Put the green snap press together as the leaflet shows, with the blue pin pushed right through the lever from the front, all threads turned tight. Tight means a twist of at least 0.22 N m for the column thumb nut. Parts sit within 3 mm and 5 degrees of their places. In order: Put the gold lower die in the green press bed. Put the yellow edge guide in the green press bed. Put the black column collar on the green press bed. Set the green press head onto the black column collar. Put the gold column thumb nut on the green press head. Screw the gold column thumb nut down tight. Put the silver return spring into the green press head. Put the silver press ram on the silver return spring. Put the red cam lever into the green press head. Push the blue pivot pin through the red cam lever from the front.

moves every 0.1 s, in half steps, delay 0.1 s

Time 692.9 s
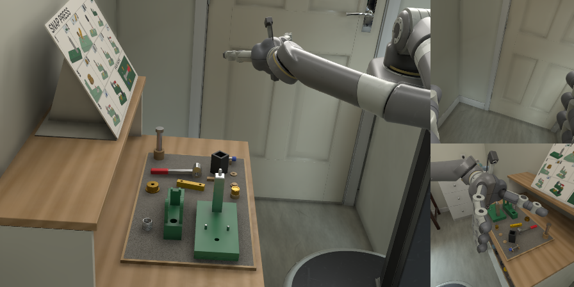C527 R540614622484521596597485519152t500408676i530590678m500590678r470590678e631603498

hold
Ri500503499r500503499
Ri500513494r500513494
Ri500520490r500520490
Ri500528482r500528482
Ri500522485r500522485
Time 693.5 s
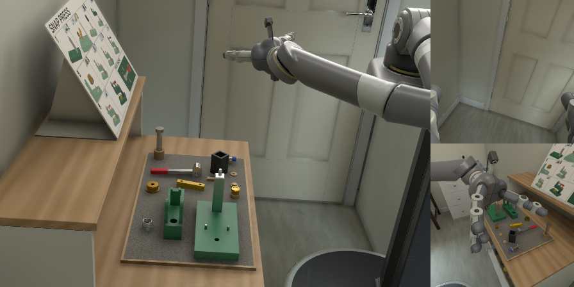C527 R540614621484521596597485519152t500408676i530605672m500590678r470605672e631603498

Ri500515489r500515489
Ri500508494r500508494
hold
hold
Re502488496
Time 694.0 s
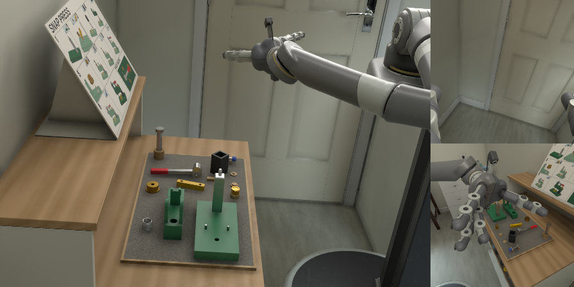C527 R540614621484521596597485519152t500407676i530624658m500590678r470624658e631603498

Re498468495
Re496458494
Re496454494
Re495456496
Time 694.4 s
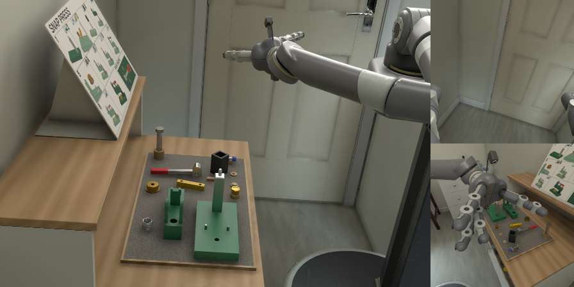C527 R540614621484522596597485519152t500407676i530623658m500590678r470623658e631594497

Rt500503500m500497500e495460497
R500504496498498499500t500512500m500489500
R498508490m500488500
R498510486496496500500t500510499m500489499
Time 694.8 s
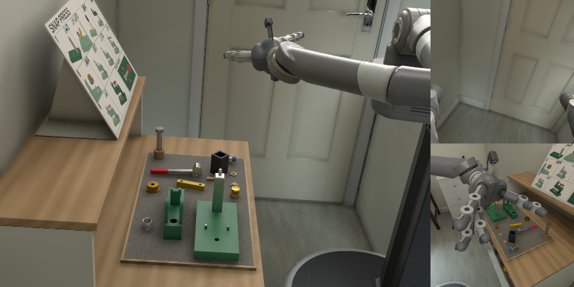C527 R540615621483522596597485520145t500414677i530623658m500583679r470623658e631589496

R497512483494494499500t500508499m500490499
R496516476491492500500t500507500m500489500
R496522467489490499500t500507500m500488500
R494528462488490497500t500507500m500488500
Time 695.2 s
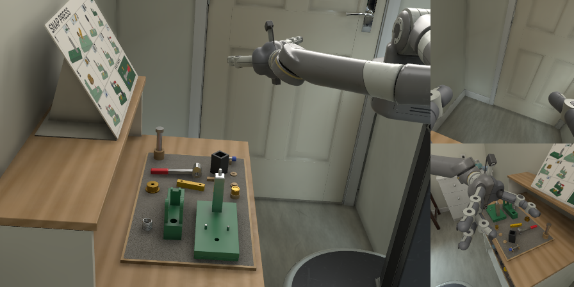C527 R539618616478527594596486526122t500424676i530623658m500570678r470623658e635585496

R494530462488488497500t500507500m500488500e521468501
R492530461487488498500t500508500m500488500e521462501
R494530457486488498500t500508499m500488500
R492532456487486496500t500509499m500488500e515444505
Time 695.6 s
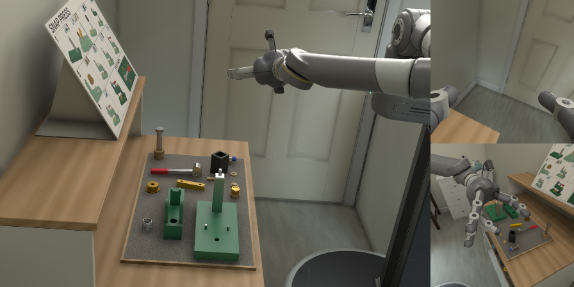C527 R537625607471536589593487535100t500432676i530623658m500555678r470623658e641577496

R491532458487486496500t500509500m500488500e510428507
R492532456485486495500t500509500m500488500e503426512
R492530456487486496500t500510500m500488500e503436512
R492530456487486496500t500510500m500495500e500448513
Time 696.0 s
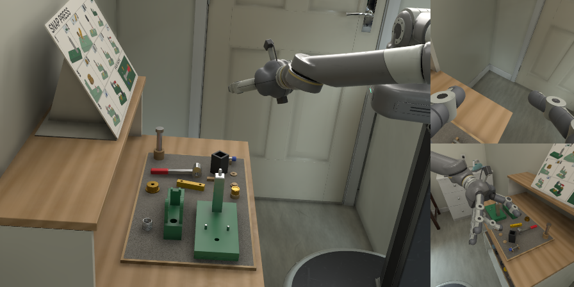C527 R535632597463546581588488546076t500441676i530623658m500541678r470623658e642563498

R492532456486486493500t500510500m500495500
R493532459486488493500t500512500m500496500
R493532459487488494500t500512500
R491532458487486494500t500512500m500498500
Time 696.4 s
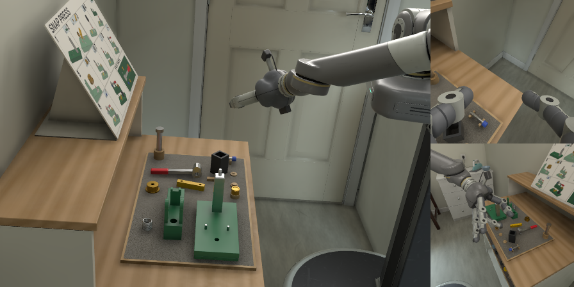C527 R534639588459554573583490555061t500451676i530623658m500536678r470623658e642556500

R492532456488486492500t500502500i500501499m500495499r500501499
R491530458488486492500t500509498i500498501m500484496r500498501
R492532456486486491500t500501500i500501499m500499500r500501499
R492532456486486491500t500510498i500500499m500491498r500500499
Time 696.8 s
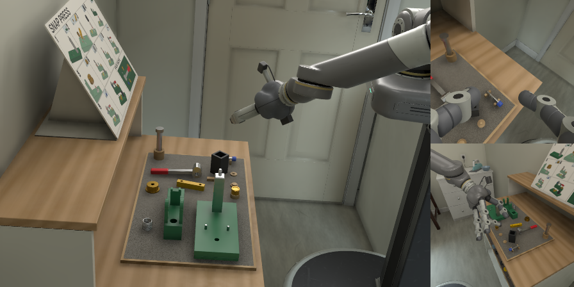C527 R532646578454562563576490564045t500460676i530622659m500529677r470622659e640550502

R491530458488486492500t500502501i500505496m500509502r500505496
R491530458488486492500
R491532458489486490500i500503497r500503497
R491532458489484490500i500504496r500504496
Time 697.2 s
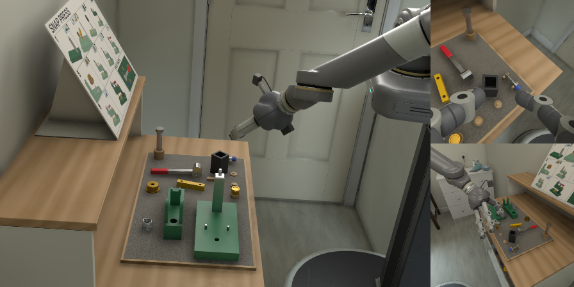C527 R529654567452571551567492573043t500465676i530622660m500531678r470622660e634542506

R491532458489486490500i500504496r500504496
R493530459489486490500i500505496r500505496
R490528460489486490500
R491528463489488490500i500504496r500504496
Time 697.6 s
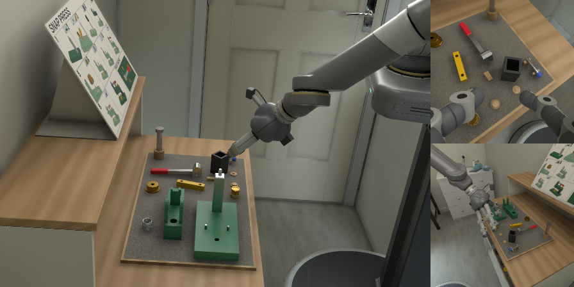C527 R528662557453578540558493581045t500465676i530622659m500533678r470622659e626537510

R492526465491488491500i500501499r500501499
R494520471493490492500
R496514480496492494500
R498512486495494496500
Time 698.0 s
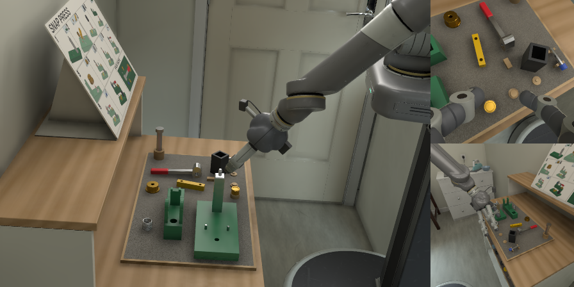C527 R526667550455583533552495585045t500465676i530625657m500533678r470625657e620534513

R497510488497496496500
hold
R501500498498500499500
hold
